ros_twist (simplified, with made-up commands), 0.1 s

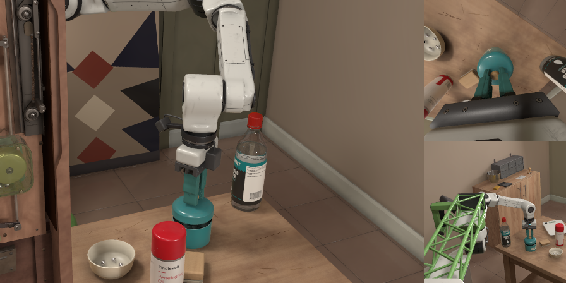R 821 -267 105, 0 0 -100, 0 100 0, 19. Camera 1291 -1324 822, -34 82 -45, 91 42 7

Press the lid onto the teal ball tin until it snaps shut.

twist: {linear: {x: 0.001, y: 0.000, z: -0.054}, angular: {x: 0.00, y: 0.00, z: 0.00}}
gripper: {position: 0.000}
